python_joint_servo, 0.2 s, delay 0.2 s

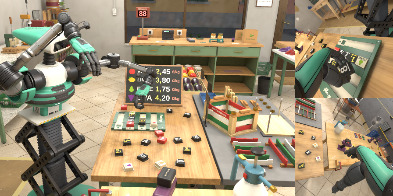R joints 123 35 -66 83 -101 107 -136, 516 -153 461, 0 0 -100, 100 0 0, 96, tips 15 -12 123, 21 106 124, 4 106 125, -13 107 122, -28 104 102. L joints 99 94 -97 99 126 -83 -90, 367 411 87, 1 0 -100, 2 100 0, 35, tips 15 -23 124, 23 -73 125, 6 -73 125, -10 -41 57, -22 -41 52. Torso joints 249. Base. Camera 1392 -973 775, -54 77 -35, 82 58 2
right.servo_j([2.144, 0.619, -1.148, 1.455, -1.768, 1.859, -2.368])
right.gripper.move(0.096)
right.move_thumb(0.015, -0.012, 0.123)
right.move_index(0.021, 0.106, 0.124)
right.move_middle(0.004, 0.106, 0.125)
right.move_ring(-0.013, 0.107, 0.122)
right.move_little(-0.028, 0.104, 0.102)
left.servo_j([1.723, 1.638, -1.701, 1.727, 2.201, -1.447, -1.574])
left.gripper.move(0.035)
left.move_thumb(0.015, -0.023, 0.124)
left.move_index(0.023, -0.073, 0.125)
left.move_middle(0.006, -0.073, 0.125)
left.move_ring(-0.010, -0.041, 0.057)
left.move_little(-0.022, -0.041, 0.052)
torso.move(0.249)
base.move(0.000, 0.000, 0.000)

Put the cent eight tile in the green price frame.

left.servo_j([1.692, 1.522, -1.679, 1.813, 2.131, -1.141, -1.160])
left.gripper.move(0.020)
left.move_thumb(0.017, -0.043, 0.119)
left.move_index(0.022, -0.062, 0.123)
left.move_middle(0.006, -0.063, 0.122)
left.move_ring(-0.011, -0.044, 0.055)
left.move_little(-0.022, -0.042, 0.051)
